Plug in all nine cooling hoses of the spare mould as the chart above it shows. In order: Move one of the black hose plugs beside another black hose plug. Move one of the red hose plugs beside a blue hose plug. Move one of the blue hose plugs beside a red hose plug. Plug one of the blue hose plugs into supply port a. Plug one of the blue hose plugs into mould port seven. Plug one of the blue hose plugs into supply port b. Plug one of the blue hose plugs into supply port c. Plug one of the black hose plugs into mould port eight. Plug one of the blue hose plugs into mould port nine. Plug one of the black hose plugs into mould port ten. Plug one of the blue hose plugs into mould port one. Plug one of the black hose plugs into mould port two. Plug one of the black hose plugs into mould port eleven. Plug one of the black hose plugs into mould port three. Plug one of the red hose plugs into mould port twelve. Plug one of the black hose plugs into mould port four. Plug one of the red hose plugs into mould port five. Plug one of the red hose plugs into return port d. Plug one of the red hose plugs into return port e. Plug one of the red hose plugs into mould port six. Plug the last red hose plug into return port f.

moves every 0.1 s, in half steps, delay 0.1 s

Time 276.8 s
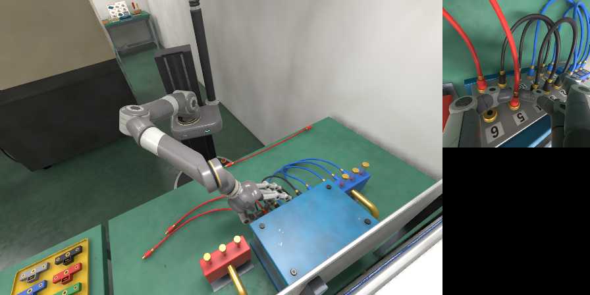C544 R516673343557582499573450545008t500482658i530595677m500513661r470595676e402605407

hold
hold
R505500490
R500500500t500519489i500500499m500471480
R501500502t500514492i500508496m500478485r500508496
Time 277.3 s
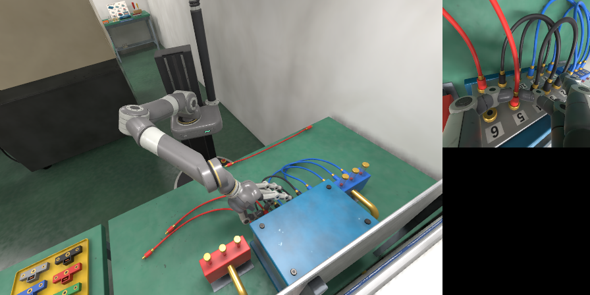C544 R516673343557582499573450546008t500482658i530595677m500513661r470595676e401604407

Rt500503497i500520488m500494494r500517491
Rt500496500i500522486m500505499r500527482
Rt500495500i500520486m500507499r500523484
Rt500495500m500508500r500514489
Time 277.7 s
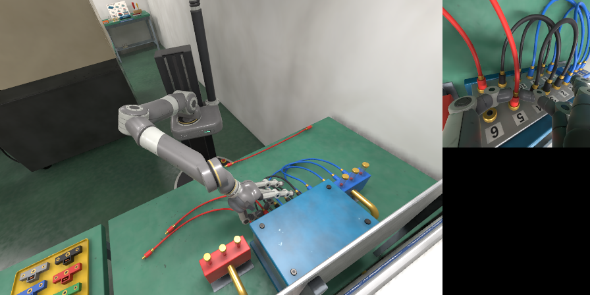C544 R516673344557582499573450546011t500481657i530614665m500515659r470615664e401604407

Rt500496501i500508494m500505501
Rm500501500
R496496499t500496500m500503500r500503497
R485480500t500497500
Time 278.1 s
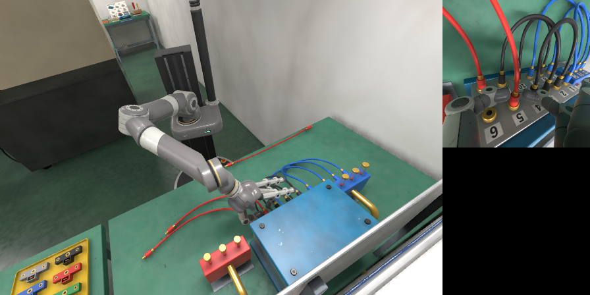C544 R516673344557582499573450547021t500477658i530625657m500521660r470621660e401604407

R471464501500502500500
R450466501497510503500
R432478503495520506500
R418498505492530509500e450448554
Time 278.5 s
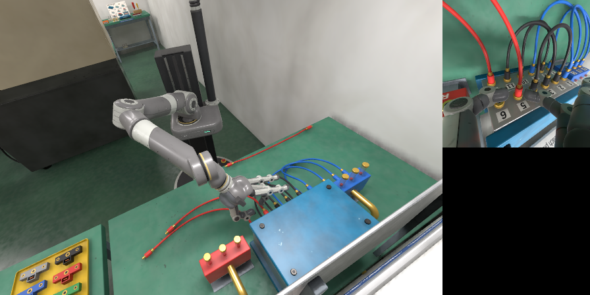C544 R507667343556583494576452543026t500474658i530625657m500524660r470623659e396599411

R409516504492538513500e457438562
R405528505492544515500e475426567
R401530504493546517500e496420568
R398530503493546517500
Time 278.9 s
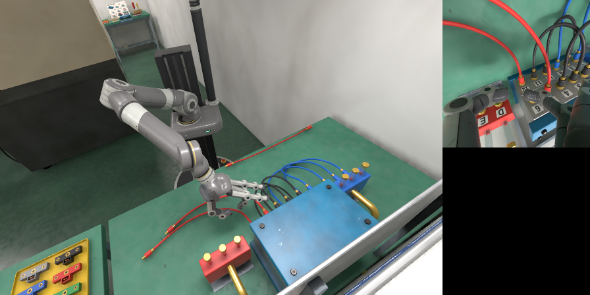C544 R486671344542587473590462520026t500474658i530625657m500524660r470623659e387585425

R398530503493546519500
R399532505496546520500
R400532502498546520500e556446537
R398530501498546521500e554460525
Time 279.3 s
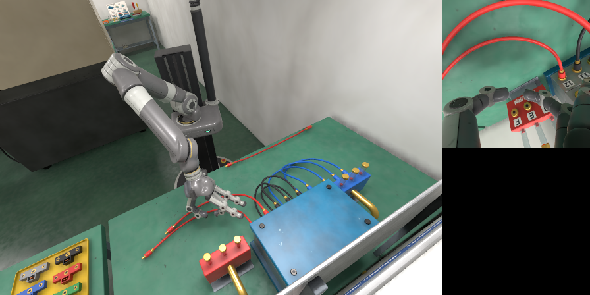C544 R463678344518589459596475487026t500474658i530625657m500524660r470623659e394569438

R398530501500548521500e552474511
R398530503502548520500e543486497
R399530500502546520500e533498485
R408528500504542520500e522508478
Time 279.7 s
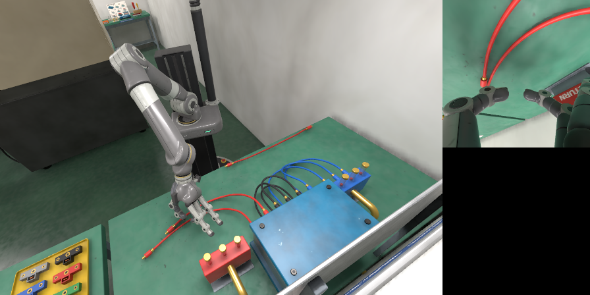C544 R442684344493590457589486457026t500474658i530625657m500524660r470623659e404563441

R420524500505536517500
R443518499504526513500
R464512499503516510500
R481506500504510505500
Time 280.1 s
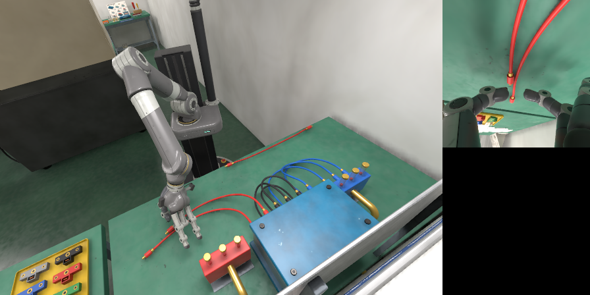C544 R423689345472589464576497435026t500474658i530625657m500524660r470623659e407565437

R492504501
R498502501501502502500
R500500500
hold
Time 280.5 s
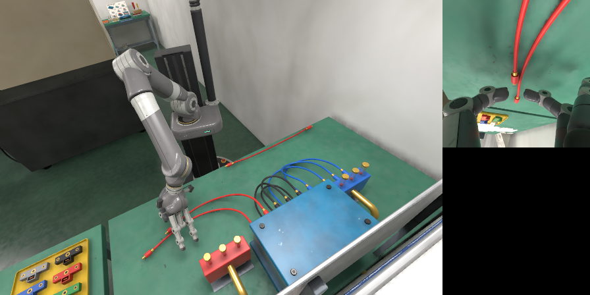C544 R421690345468589467572500431026t500474658i530625657m500524660r470623659e407566435

hold
R491518499500496500500
R483534499500492500500
R485538500
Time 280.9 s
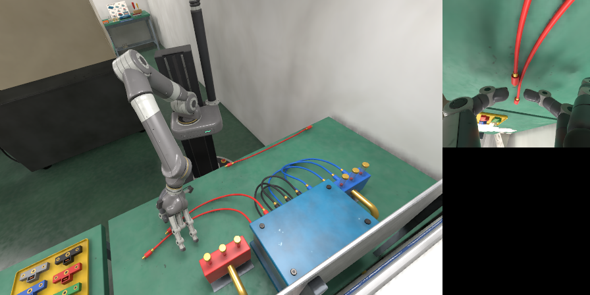C544 R420691344469589467573500432026t500474658i530625657m500524660r470623659e407567435

R492532502
R492522507
R484514516500498500500
R479504519
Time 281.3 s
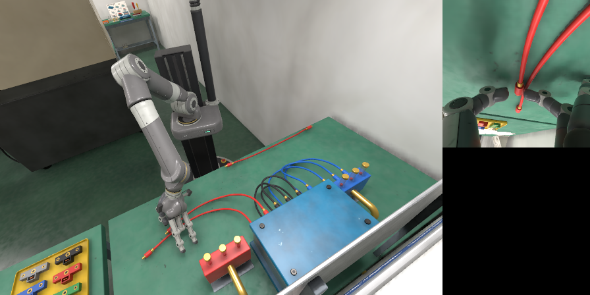C544 R417699345469589466575501434026t500474658i530625657m500524660r470623659e406569432

R477500520i500502498e484492516
R479500519i500499500
R480500517
R487500512i500501499
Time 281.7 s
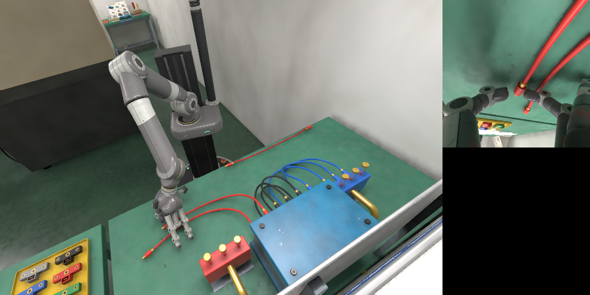C544 R412699349470589466575500434027t500474658i530625657m500524660r470623659e403567435

Ri500502498
hold
Ri500503497
R500500500
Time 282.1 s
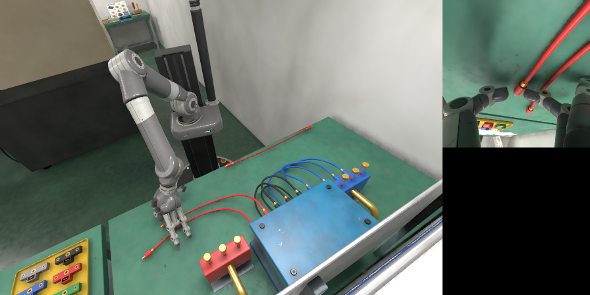C544 R411699351470589466575500434027t500474658i530623659m500524660r470623659e403566437

hold
R500500500500502500500i500504496
R503502501500506500500
R505502503501512502500
